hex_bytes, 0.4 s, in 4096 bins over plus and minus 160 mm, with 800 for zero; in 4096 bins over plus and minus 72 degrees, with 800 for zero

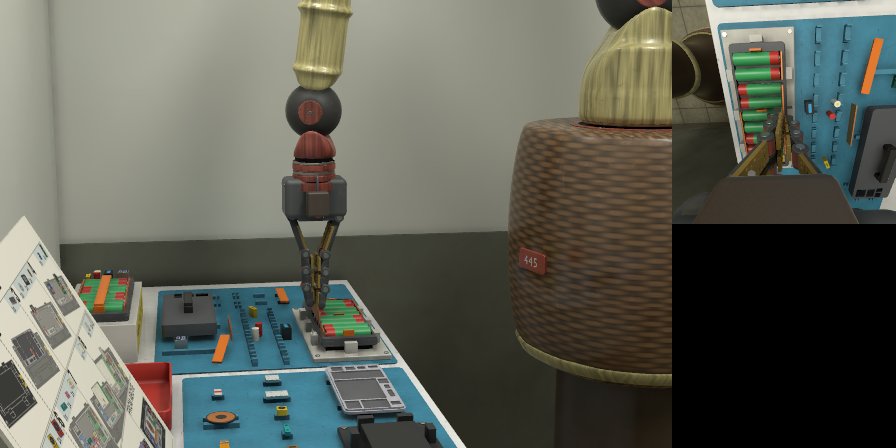R -32 382 1463, 0 100 0, -99 0 -16, 1. Base. Camera 1270, 0 18 98, 100 0 0

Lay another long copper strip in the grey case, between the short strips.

8017FF862800800800FFE800800800
